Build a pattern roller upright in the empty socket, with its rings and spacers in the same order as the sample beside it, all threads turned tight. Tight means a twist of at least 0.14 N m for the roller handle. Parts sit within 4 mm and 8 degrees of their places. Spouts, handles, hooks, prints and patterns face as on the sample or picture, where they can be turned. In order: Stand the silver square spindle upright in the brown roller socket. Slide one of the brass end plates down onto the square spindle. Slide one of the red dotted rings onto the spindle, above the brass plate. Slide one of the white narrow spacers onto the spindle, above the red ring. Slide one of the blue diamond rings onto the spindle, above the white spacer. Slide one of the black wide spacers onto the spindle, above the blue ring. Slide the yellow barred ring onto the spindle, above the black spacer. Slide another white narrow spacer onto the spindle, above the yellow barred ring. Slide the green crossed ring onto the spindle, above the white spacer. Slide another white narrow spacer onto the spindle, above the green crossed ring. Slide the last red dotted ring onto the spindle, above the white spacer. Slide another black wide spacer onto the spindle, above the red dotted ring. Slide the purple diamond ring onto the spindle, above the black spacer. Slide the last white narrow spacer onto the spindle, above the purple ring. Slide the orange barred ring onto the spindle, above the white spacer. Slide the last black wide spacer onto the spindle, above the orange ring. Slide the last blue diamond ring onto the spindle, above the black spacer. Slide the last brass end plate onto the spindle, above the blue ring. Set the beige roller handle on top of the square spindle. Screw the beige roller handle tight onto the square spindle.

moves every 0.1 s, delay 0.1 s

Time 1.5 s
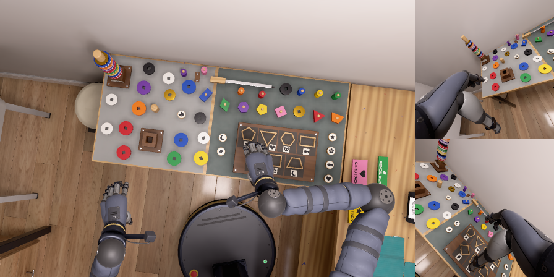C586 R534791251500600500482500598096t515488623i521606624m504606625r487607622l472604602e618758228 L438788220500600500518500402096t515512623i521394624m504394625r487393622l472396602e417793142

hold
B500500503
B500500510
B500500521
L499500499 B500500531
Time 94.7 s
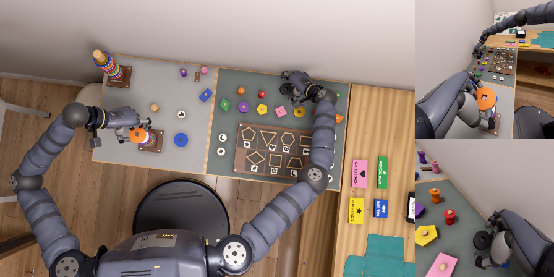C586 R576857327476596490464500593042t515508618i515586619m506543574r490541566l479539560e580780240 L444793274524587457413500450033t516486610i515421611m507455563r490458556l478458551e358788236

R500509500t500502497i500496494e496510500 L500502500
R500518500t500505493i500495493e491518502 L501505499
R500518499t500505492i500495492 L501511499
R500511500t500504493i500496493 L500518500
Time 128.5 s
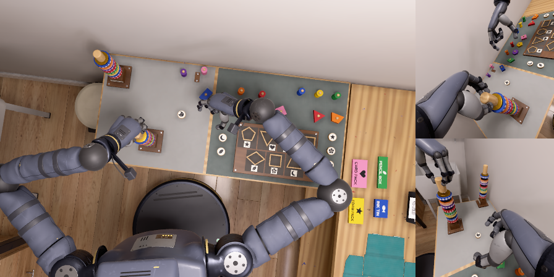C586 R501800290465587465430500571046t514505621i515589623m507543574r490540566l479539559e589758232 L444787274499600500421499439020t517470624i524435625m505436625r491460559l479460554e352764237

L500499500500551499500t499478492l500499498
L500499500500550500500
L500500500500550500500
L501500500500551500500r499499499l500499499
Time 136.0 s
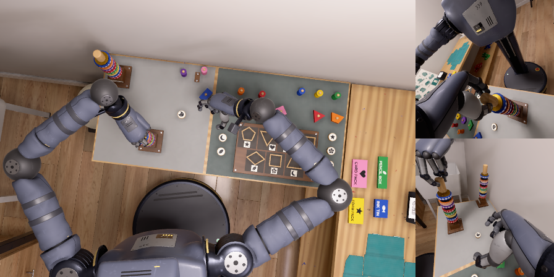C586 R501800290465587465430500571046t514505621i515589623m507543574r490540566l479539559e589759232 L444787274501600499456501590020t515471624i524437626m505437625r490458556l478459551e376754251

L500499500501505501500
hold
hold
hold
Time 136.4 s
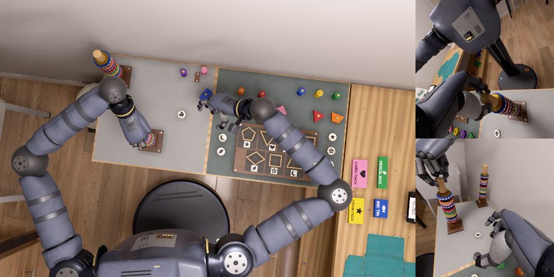C586 R501800290465587465430500571046t514505621i515589623m507543574r490540566l479539559e589759232 L444787274500600500460500592020t515471624i524437626m505437625r490458556l478459551e377753252

L500500500500499500500t500487497i499508498m501506498
L500500500500496500500t500499500i500501500m500501500
L500500499500487500500t500501500i500499500m500499500e487497494
L499500499500476500500t500502500i500497500m499497500
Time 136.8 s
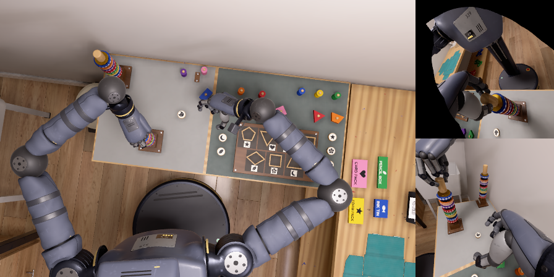C586 R501800290465587465430500571046t514505621i515589623m507543574r490540566l479539559e589759232 L444787274500600500451500587023t514473625i524436626m506436626r490458556l478459551e375753251

L499500500500463500500t501503500i500496500m500496500
L499500500500453500500t501506500i500492500m500493500r500501502l500501502e460497478
L499500500500448500500i500492500m501493500r500501504
L500499499501447499500i500495500l500502505e463488472
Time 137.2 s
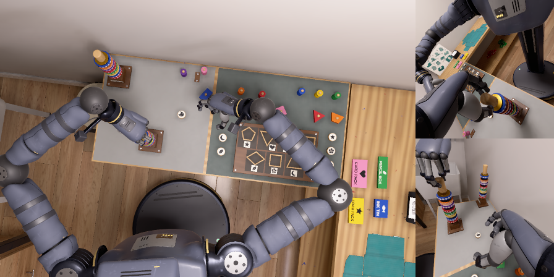C586 R501800290465587465430500571046t514505621i515589623m507543574r490540566l479539559e589758232 L443787274499600499408499539035t515479624i524428626m506429625r490459558l478459553e360751242

L500499499501449499500r500501506l500501504
L500499500501450499500i500500499e478474474
L501499500500453499500r500501505l501500502
L501499499500457499500r500500502e496469484
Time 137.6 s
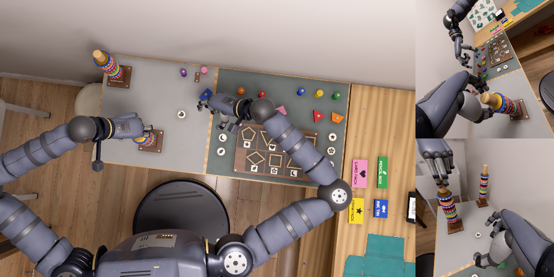C586 R501800290465587465430500571046t514505621i515589623m507543574r490540566l479539559e589758232 L444787274500600500409500458038t515480624i524427625m506427625r490460565l478461557e350741231

L500500499500459500500r500500502l501500502
L500500500500460500500
L501500500500460500500
L501500500500456500500l500500501
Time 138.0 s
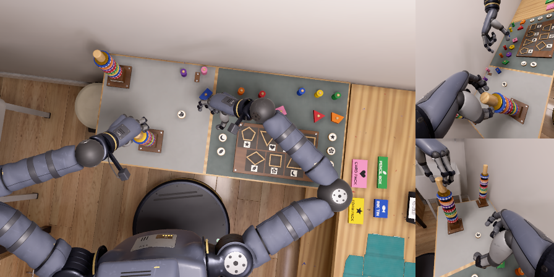C586 R501800290465587465430500571046t514505621i515589623m507543574r490540566l479539559e589758232 L444787274500600500450500413039t515480624i524427625m506427625r490460566l479461559e353730229

L501500500500452500500
L501499500500449500500
L501499501500448500500
L500500501500447500500e551480516
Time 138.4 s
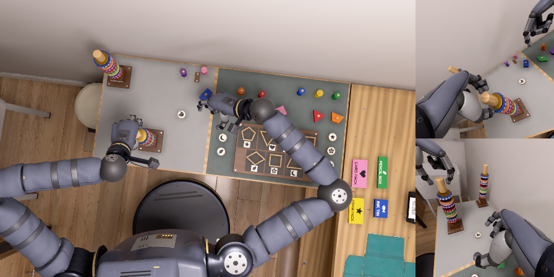C586 R501800290465587465430500571046t514505621i515589623m507543574r490540566l479539559e589758232 L444787274500600500514500401039t515480624i524427625m506427625r490460566l479461560e369720236

L500500500500447500500
L500500499499453500500
L500500499499464501500e533495508
L500500499499478501500
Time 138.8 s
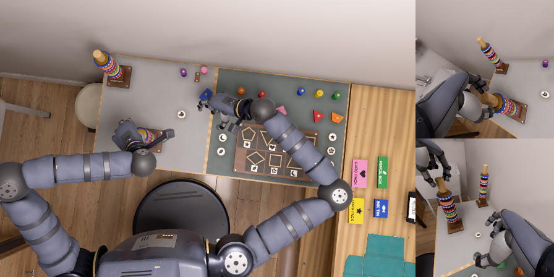C586 R501800290465587465430500571046t514505621i515589623m507543574r490540566l479539559e589758232 L444787274500600500576500435039t515480624i524427625m506427625r490460566l479461560e387715241

hold
hold
hold
hold
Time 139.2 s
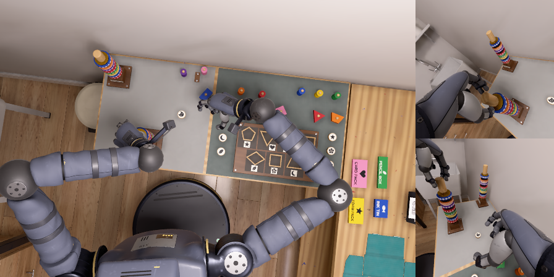C586 R501800290465587465430500571046t514505621i515589623m507543574r490540566l479539559e589758232 L444787274500600500579500438039t515480624i524427625m506427625r490460566l479461560e389715241

L500501500500500500500
hold
L500501500
hold
hold
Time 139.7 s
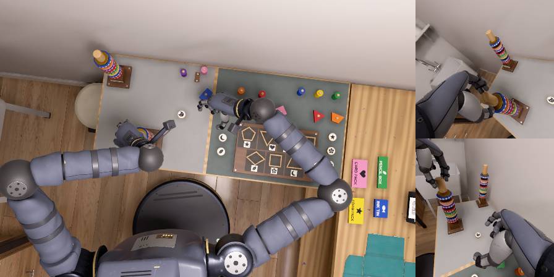C586 R501800290465587465430500571046t514505621i515589623m507543574r490540566l479539559e589758232 L444788274500600500579500438039t515480624i524427625m506427625r490460566l479461560e389715241

Lt500499500m500501500
L500499500500501500500t500490500i500508500m500510500
L500499501500502500500t500488500i500511500m500512500
L499499500500503500500t500488500i500511500m500512500
L499499500500503500500t500501499i500504500m500501499
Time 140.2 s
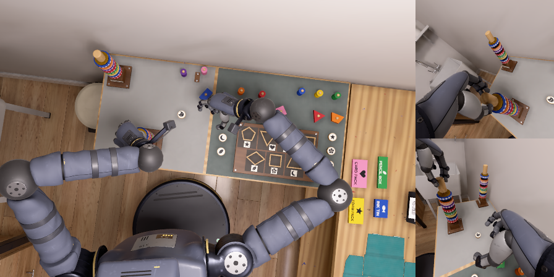C586 R501800290465587465430500571046t514505621i515589623m507543574r490540566l479539559e589758232 L444787274500600500577500436022t515473625i524436626m506436627r490460566l479461560e389715241

L500500500500503500500t500494498i499501499m500503498
L500500500500504500500t501484495i499504498m500507496r500500497l500500498
L500499500500512500500t502475492i498509497m500511496
L500499500500523499500t502475492i498511497m499512495r500500497l501500497
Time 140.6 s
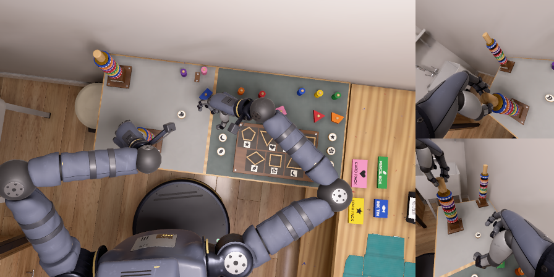C586 R501800290465587465430500571046t514505621i515589623m507543574r490540566l479539559e589758232 L444787274499600500570500429021t516471624i524435625m506436625r490460564l478461558e386715241

L499499500500536499500r500500497e467505491
L499500499500546500500t501477492r500500497l501499498
L499500499500551500500i499512496r500500497l500500498e451516485
L499500500500552499500r500500497l500500498
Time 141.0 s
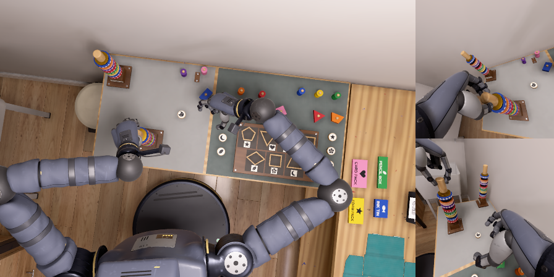C586 R501800290465587465430500571046t514505621i515589623m507543574r490540566l479539559e589758232 L444787274499600499513500401020t516470624i524435625m505436625r490460561l479460555e369720236

L500500500500550499500
L500500500500548500500t500477492r500499497l500499498e465524486
L500500500500545500500
L500499500500541499500
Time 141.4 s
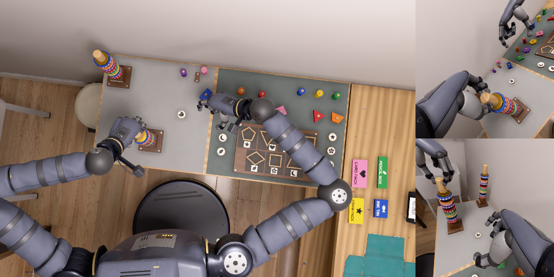C586 R501800290465587465430500571046t514505621i515589623m507543574r490540566l479539559e589758232 L444787274499600500437499422020t516470624i524436625m505436625r490459557l479459553e353730230

L500499500500540499500i498511497r499499499l500499498
L500500500500541499500t500480493i498509497m501510496
L500500500500542500500t500479493i498510497r500499499
L500500500500544500500m500511496r500498499
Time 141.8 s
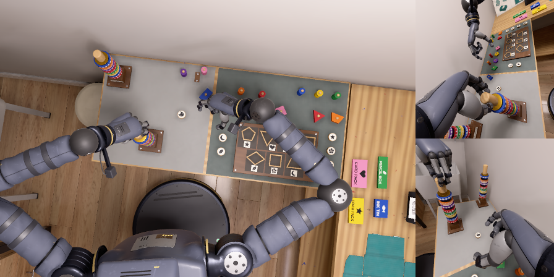C586 R501800290465587465430500571046t514505621i515589623m507543574r490540566l479539559e589758232 L443787274500600500406500466020t516471624i524436625m506436625r490459557l478458551e350742231

L500500500500547500500t500478492
L500500500500550500500t500477492i498511497
L501500500500552500500m500512495e532513527
L501500500500552500500
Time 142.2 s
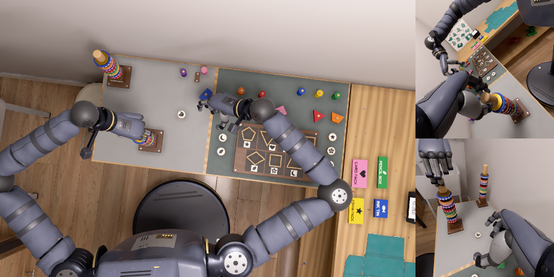C586 R501800290465587465430500571046t514505621i515589623m507543574r490540566l479539559e589758232 L443787274500600500408500538020t515470624i524435625m506436625r490457556l478458551e360751242

L500500499501552500500
L500500499501545500500e537502520
L500500500500535501500
L500500500500521501500
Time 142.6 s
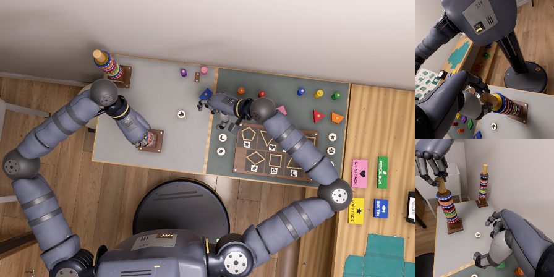C586 R501800290465587465430500571046t514505621i515589623m507543574r490540566l479539559e589758232 L444787274500600499455501589020t515470624i524435625m506436625r490457556l478458551e375753251

L500500499500508501500
hold
L499499500501500500500
hold
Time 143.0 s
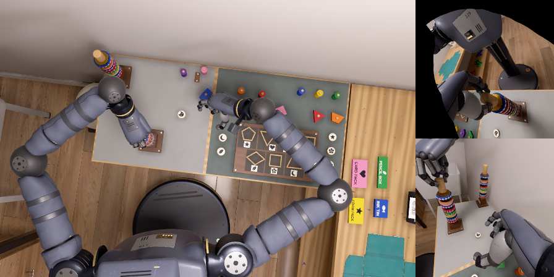C586 R501800290465587465430500571046t514505621i515589623m507543574r490540566l479539559e589758232 L444787274500600500458500591020t515470624i524435625m506436625r490457556l478458551e377753252

hold
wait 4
L500499499500499500500t500484495i499508498m500508497
L500499499500496500500t500495499i500502499m500503499
L500499499500487500500t500501500i500499500m500499500
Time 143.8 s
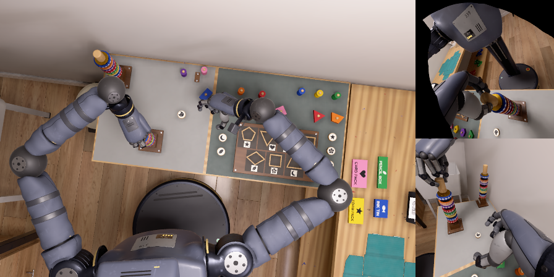C586 R501800290465587465430500571046t514505621i515589623m507543574r490540566l479539559e589758232 L444787274500600500456500590020t515471624i524435625m506436626r490457556l478458551e376753251

L499499499500477500500t500502500i500497500m500498500e480497491
L499499500500464500500t501503500i500496500m500497500
L499500500500453500500t501504500i500496500m500495500e460495477
L499500499500448500500t500507500i500494500m500493500r500501502l500501501
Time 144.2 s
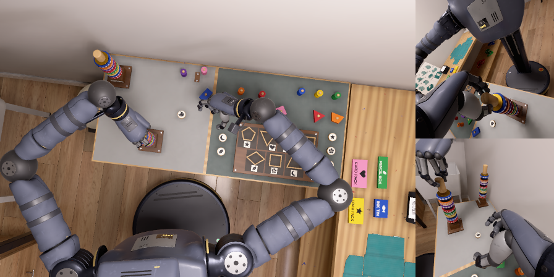C586 R501800290465587465430500571046t514505621i515589623m507543574r490540566l479539559e589758232 L444787274499600500417500555028t515475625i524431625m506432626r490457556l478458551e364752245

L499499500500447500500t500505500r500502506l501502505
L500500500501448500500r500501504l500502504e469483472
L501500500501450499500r500503504e478471473
L501499499500454499500r500502504l501501503
